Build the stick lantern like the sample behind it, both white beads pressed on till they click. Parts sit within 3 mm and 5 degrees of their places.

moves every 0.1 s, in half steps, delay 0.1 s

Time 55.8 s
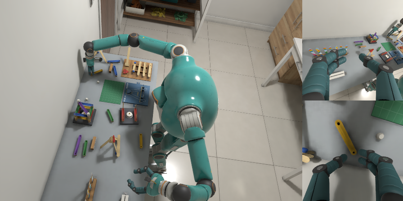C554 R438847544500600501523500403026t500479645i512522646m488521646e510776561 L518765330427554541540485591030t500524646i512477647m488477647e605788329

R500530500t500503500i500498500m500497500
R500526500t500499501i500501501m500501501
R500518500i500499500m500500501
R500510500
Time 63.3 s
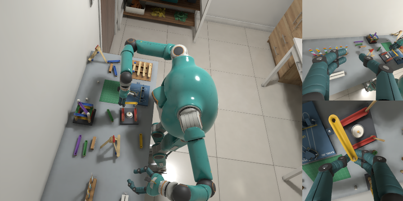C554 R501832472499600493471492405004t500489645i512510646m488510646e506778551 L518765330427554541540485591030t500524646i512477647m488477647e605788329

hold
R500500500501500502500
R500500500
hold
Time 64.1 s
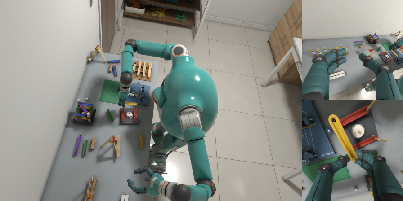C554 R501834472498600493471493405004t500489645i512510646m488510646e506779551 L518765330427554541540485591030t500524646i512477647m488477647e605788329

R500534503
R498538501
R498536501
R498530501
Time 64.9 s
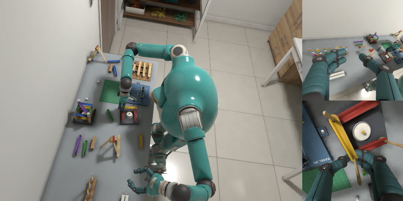C554 R502845472498600493471493405004t500490645i512510646m488510646e508786551 L518765330427554541540485591030t500524646i512477647m488477647e605788329

hold
Rt500514494i500488495m500488495
R498500501t500501500i500499500m500499500
R498498501t500499500i500501500m500501500
Rt500498500i500502500m500502500
R498498501t500497499i500503499m500503499
R500494500t500493499i500506499m500507499
R500484500t500490500i500511500m500511500
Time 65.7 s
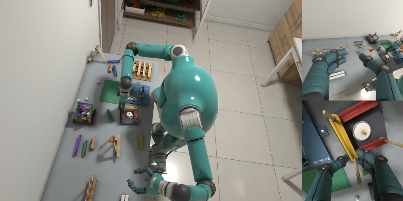C554 R501844472498600493471493405011t500486645i512515646m488513646e508785551 L518765330427554541540485591030t500524646i512477647m488477647e605788329

R502468499i500510500
R504434495i500505501m500505501e489458495
R506406488
R513398474496508505500t500499500i500499500
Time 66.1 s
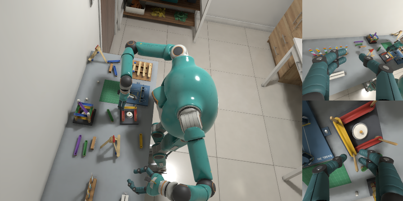C554 R502834471498600493471493405030t500477645i512524647m488523647e506777550 L518765331427554541540485591030t500524646i512477647m488477647e605788329

R523410457491516509500
R530432442484520516500i500499500
R538460429477524523500
R545490415465530527500
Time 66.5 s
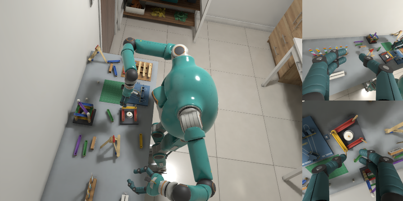C554 R507817461487598485461481410030t500476645i512523647m488523647e502772542 L518765330427555541540485591030t500524646i512477647m488477647e605788329

R553512404454534525500
R554530399455536509500
R554542396466536490500
R549546395492536471500
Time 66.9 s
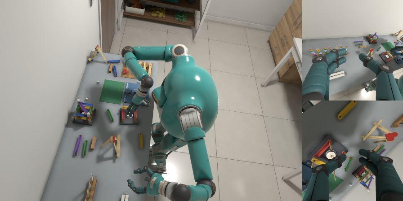C554 R518819440470588463444452433030t500476645i512523647m488523647e503785526 L518765331427555541540485591030t500524646i512477647m488477647e605788329

R546546395516536457500
R545544400531534457500
R544542406537530462500e537484357
R539544419534524471500e539470375
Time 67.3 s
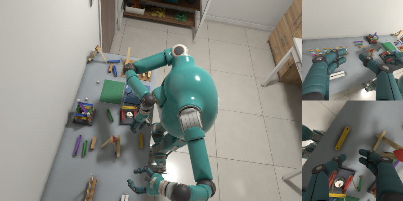C554 R529830419489598481418481447030t500476645i512523647m488523647e510787494 L518765330427555541540485591030t500524646i512477647m488477647e605788329

R532552431526520482500e547486399
R521552453516514491500
R507542478507508495500
R499526496502504499500
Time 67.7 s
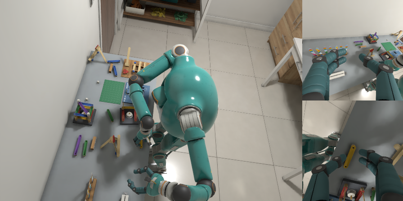C554 R535840406500600500410500456030t500476645i512523647m488523647e518787479 L518765330427555541540485591030t500524646i512477647m488477647e605788329

hold
hold
hold
hold
Ri500499500m500498499
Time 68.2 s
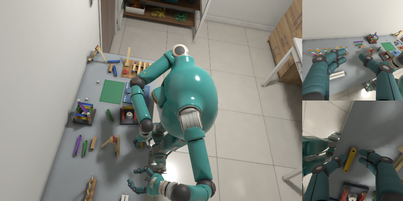C554 R535842406500600501410500457030t500476645i512523647m488523647e518787479 L518765330427554541540485591030t500524646i512477647m488477647e605788329

R500506500t500503499i500498499m500497499
R500516500t500511496i500491497m500490497
R501528502t500503499i500497499m500497499
R501536502498500501500t500511497i500491498m500491498
R501536502t500499501i500501501m500500501
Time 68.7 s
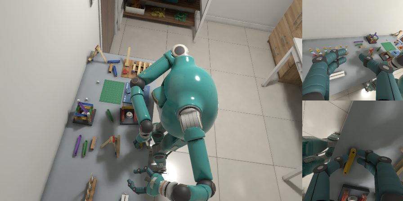C554 R535846406500600501410500457018t500482643i512518645m488517645e519790480 L518765330427554541540485591030t500524646i512477647m488477647e605788329

R500532500t500507498i500495499m500495499
R500522500t500493503i500505502m500506502
R500514500t500493503m500506502
R498506501t500492503
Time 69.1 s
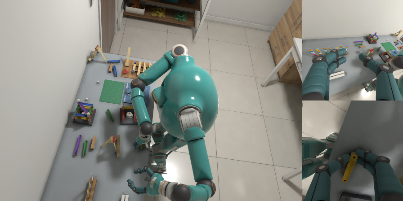C554 R535852406500600500410500457017t500483644i512517646m488517646e520792480 L518765330427554541540485591030t500524646i512477647m488477647e605788329

Rt500496501m500504501
Rt500496501i500502501
Ri500502501m500504501
Rt500502501i500497501m500497501
Rt500504500i500496500m500496500
Ri500495500m500495500
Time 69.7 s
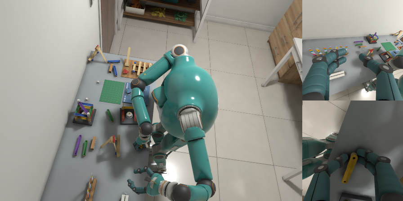C554 R535852406500600499410500457019t500481646i512517647m488518647e520792480 L518765331427555541540485591030t500524646i512477647m488477647e605788329

Rt500505500i500494500m500494500
Rt500505500i500495500m500495500
Ri500495500m500495500
Rt500505500i500495500m500494500
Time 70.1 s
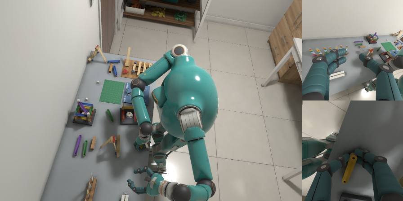C554 R535852406500600500410500457010t500485646i512512647m488512647e520792480 L518765331427555541540485591030t500524646i512477647m488477647e605788329

Rt500501500i500495500m500494500
Rt500510496i500493497m500493497
Rt500520490i500486493m500486493
Rt500527484i500481489m500481489
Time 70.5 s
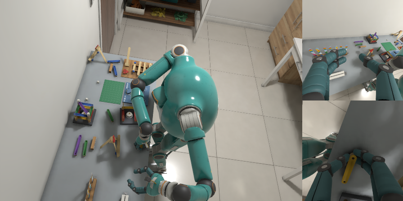C554 R535852406500600500410500457005t500487645i512509646m488509646e520792480 L518765330427555541540485591030t500524646i512477647m488477647e605788329

Rt500525485i500482490
Rt500525486i500481490m500481490
Ri500481491
hold
R500500500
R498484501
